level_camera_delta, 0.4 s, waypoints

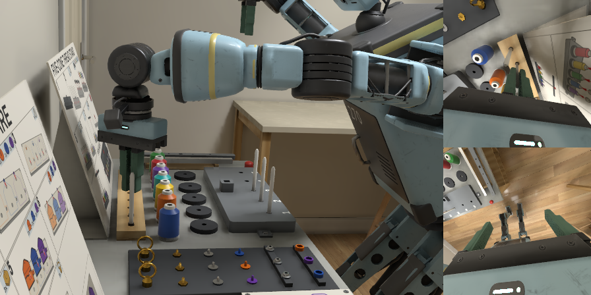R 70 47 1444, 0 100 0, -7 0 100, 110. L -138 305 878, 1 100 0, -91 0 42, 7. Base. Camera 383, 2 25 97, 100 -7 0

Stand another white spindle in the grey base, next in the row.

L500493500500500500493 B500500500
